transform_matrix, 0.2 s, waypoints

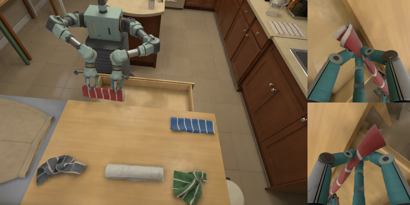R 629 24 925, 53 0 -85, -85 0 -53, 0, tips 0 -12 145, 5 3 143, -5 4 143. L 629 207 925, 53 0 -85, 85 0 53, 0, tips 0 12 146, 3 -3 147, -7 -2 146. Base. Camera 1350 458 1848, -58 2 -82, -7 99 7
right matrix: -0.005 -0.848 0.530 0.629 -1.000 0.005 -0.002 0.024 0.000 -0.530 -0.848 0.925; gripper: 0.000; thumb: 0.000 -0.012 0.145; index: 0.005 0.003 0.143; middle: -0.005 0.004 0.143
left matrix: 0.003 0.846 0.534 0.629 1.000 -0.005 0.001 0.207 0.003 0.534 -0.846 0.925; gripper: 0.000; thumb: 0.000 0.012 0.146; index: 0.003 -0.003 0.147; middle: -0.007 -0.002 0.146
base: 0.000 0.000 0.000

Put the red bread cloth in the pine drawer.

right matrix: -0.003 -0.844 0.536 0.626 -1.000 0.006 0.003 0.074 -0.006 -0.536 -0.844 0.915; gripper: 0.017; thumb: 0.000 0.010 0.131; index: -0.018 -0.010 0.125; middle: 0.018 -0.010 0.124
left matrix: 0.003 0.840 0.543 0.625 1.000 -0.006 0.004 0.257 0.007 0.543 -0.840 0.915; gripper: 0.029; thumb: 0.000 -0.011 0.131; index: -0.025 0.015 0.119; middle: 0.024 0.014 0.120
